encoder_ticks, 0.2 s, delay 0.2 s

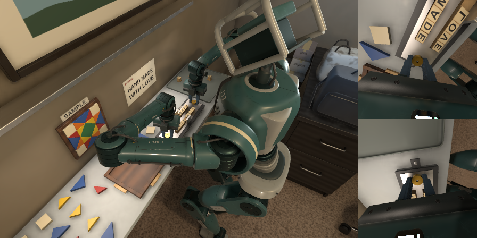R joints 86 53 -98 130 -99 83 162, 336 -178 39, 0 0 -100, -100 -9 0, 27. L joints 92 33 -103 123 -96 79 -163, 336 86 40, 0 0 -100, -96 -28 -1, 26. Torso joints 328. Base. Camera -19 585 802, 35 -59 -73, -87 -50 -1
3024,2650,937,3524,919,2995,3896,27,3093,2419,873,3452,958,2948,199,26,328,0,0,2048

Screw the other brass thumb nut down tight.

3024,2650,937,3524,919,2995,3896,42,3093,2419,873,3453,958,2948,199,37,328,0,0,2048
